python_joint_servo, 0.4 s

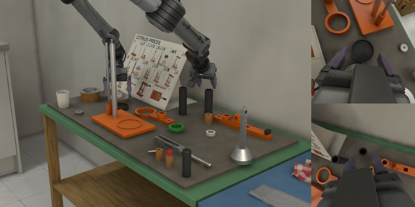R joints 45 35 -75 65 -19 -12 64, 641 -197 939, 58 34 -74, 50 -87 -1, 52. L joints 59 17 -131 38 -24 52 16, 443 168 840, -32 -56 -77, -87 50 0, 94. Torso joints 643. Base. Camera -576 -1463 1467, 57 75 -33, 80 -61 -1
right.servo_j([0.781, 0.614, -1.305, 1.143, -0.332, -0.205, 1.122])
right.gripper.move(0.052)
left.servo_j([1.029, 0.291, -2.287, 0.671, -0.412, 0.904, 0.283])
left.gripper.move(0.094)
torso.move(0.643)
base.move(0.000, 0.000, 0.000)

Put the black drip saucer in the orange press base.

left.servo_j([0.994, 0.259, -2.289, 0.617, -0.398, 0.913, 0.289])
